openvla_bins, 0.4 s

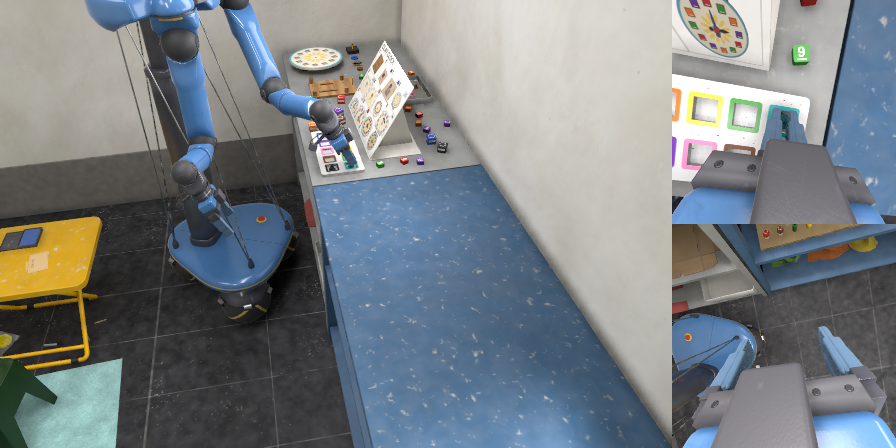R -343 -8 1785, 47 64 61, 14 62 -77, 94. L 55 -223 1958, 47 64 61, 16 62 -77, 11. Base. Camera 1884, -4 -77 -63

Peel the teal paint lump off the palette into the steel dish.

128 128 128 128 128 128 255 124 83 140 128 128 128 0 128 128 128
